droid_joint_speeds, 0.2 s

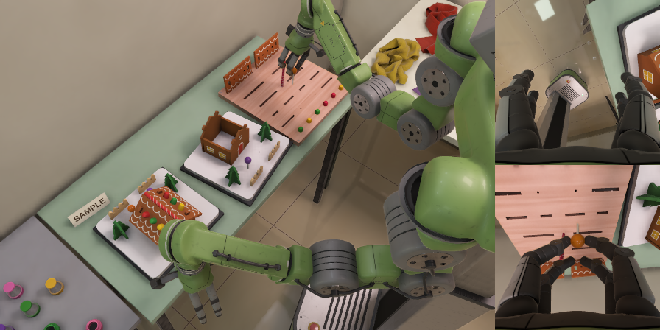R joints 33 -1 63 61 125 151 16, 502 -431 148, 20 2 -98, 29 95 8, 18, tips 18 -16 147, 18 18 147, -18 11 145, -18 -12 145. L joints 20 -19 86 50 109 160 -133, 461 336 135, 0 0 -100, 74 -67 0, 126, tips 18 74 147, 18 -74 147, -18 -74 147, -18 74 147. Torso joints 726. Base. Camera 236 586 1100, 21 -52 -83, -92 -38 0

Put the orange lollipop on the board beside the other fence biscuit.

[-0.55, -0.30, 0.23, 0.24, -0.31, 0.20, 0.25, 0.97, 0.000, 0.000, 0.000, 0.000, 0.000, 0.000, 0.000, 0.000, 0.000, 0.000, 0.000, 0.000, 0.00, -0.01, 0.01, 0.00, 0.00, 0.00, 0.00, 0.00, 0.000, 0.000, 0.000, 0.000, 0.000, 0.000, 0.000, 0.000, 0.000, 0.000, 0.000, 0.000, 0.000, 0.000, 0.000, 0.00]
